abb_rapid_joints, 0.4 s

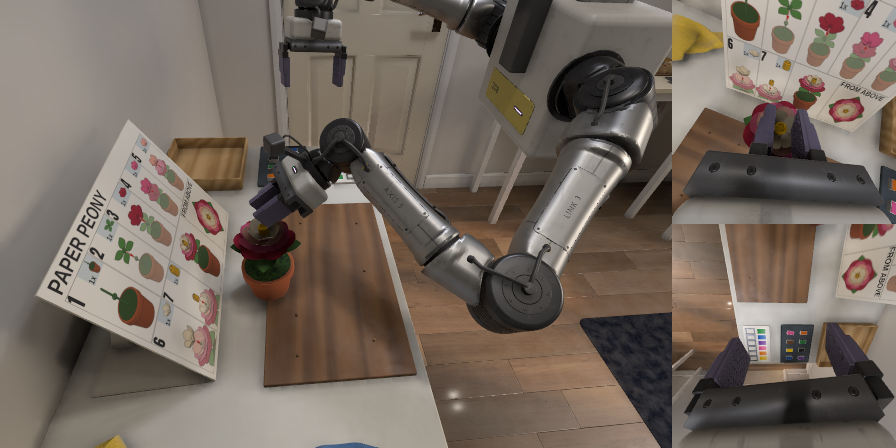R joints 105 12 -88 83 -75 85 -31, 533 49 1156, 4 19 -98, 97 22 8, 94. L joints 53 45 -49 111 19 -84 -118, 624 293 1030, 80 22 -56, 27 -96 0, 23. Torso joints 404. Camera 559 772 1441, -9 -73 -68, -100 8 4
T_ROB_R: MoveAbsJ [105.1,12.1,-88.0,83.4,-74.7,85.3,-30.7], vmax, fine, tool0;
T_ROB_R: g_MoveTo 94.0;
T_ROB_L: MoveAbsJ [52.6,45.4,-48.9,111.1,18.8,-84.3,-118.0], vmax, fine, tool0;
T_ROB_L: g_MoveTo 22.6;
Set_torso [404.2];

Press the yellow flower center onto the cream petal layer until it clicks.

T_ROB_L: MoveAbsJ [55.6,47.2,-46.9,122.5,23.3,-96.0,-116.3], vmax, fine, tool0;
T_ROB_L: g_MoveTo 59.6;
